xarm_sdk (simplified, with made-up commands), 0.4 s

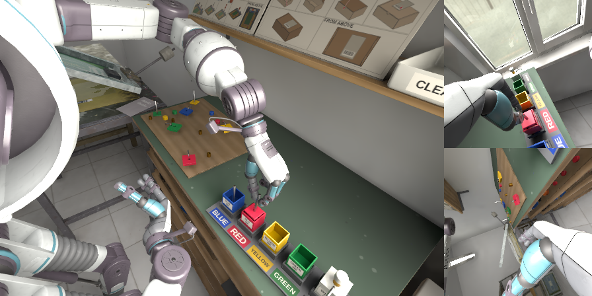R 224 25 908, -29 82 50, 51 57 -64, 119, tips 21 -14 152, 30 130 154, 6 130 154. L 477 -206 921, -8 0 -100, -19 98 1, 0, tips 22 -46 152, 24 -70 155, 9 -56 78. Base. Camera 171 -463 1395, 45 63 -63, 83 -56 3
right.set_servo_cartesian([224.1, 24.6, 907.5, -52.2, -35.9, -4.6])
right.set_gripper_position(850)
right.move_thumb(21.3, -13.6, 151.9)
right.move_index(29.9, 129.6, 153.6)
right.move_middle(5.8, 130.3, 154.5)
left.set_servo_cartesian([476.6, -206.0, 920.7, 179.3, -4.4, -168.9])
left.set_gripper_position(0)
left.move_thumb(21.5, -46.5, 152.5)
left.move_index(24.4, -69.7, 154.5)
left.move_middle(9.0, -55.9, 78.5)
base.move(0.0, 0.0, 0.0)

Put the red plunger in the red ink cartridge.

right.move_thumb(21.2, -13.5, 151.9)
right.move_index(30.0, 129.5, 153.6)
right.move_middle(5.7, 130.2, 154.5)
left.set_servo_cartesian([475.3, -205.2, 913.9, 181.1, -3.0, -169.0])
left.move_thumb(22.4, -53.8, 150.3)
left.move_index(25.2, -62.0, 152.1)
left.move_middle(9.0, -56.0, 78.5)
base.move(0.1, -0.1, 0.0)
